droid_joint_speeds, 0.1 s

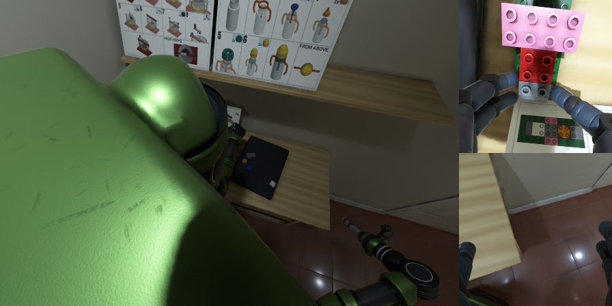R joints 12 6 98 49 -97 45, 598 -200 1055, 62 19 -76, 43 -89 13, 126, tips 0 -75 146, 12 74 147, -12 74 147. L joints 42 4 85 -37 -87 -90, 348 540 915, 4 -2 -100, -64 77 -5, 33, tips 0 24 144, 12 -26 146, -12 -26 146. Torso joints 815. Base. Head 58 59. Camera 69 59 1805, 27 43 -86, 85 -53 0

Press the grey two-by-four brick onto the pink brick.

[0.00, 0.00, 0.00, 0.00, 0.00, 0.00, 0.00, 0.000, 0.000, 0.000, 0.000, 0.000, 0.000, 0.000, 0.000, 0.000, -0.18, -0.02, 0.38, -0.07, -0.20, -0.38, 0.71, 0.000, 0.023, 0.010, 0.000, 0.000, 0.000, 0.000, 0.000, 0.000, 0.000, 0.000, 0.000, 0.00, 0.00, 0.00]
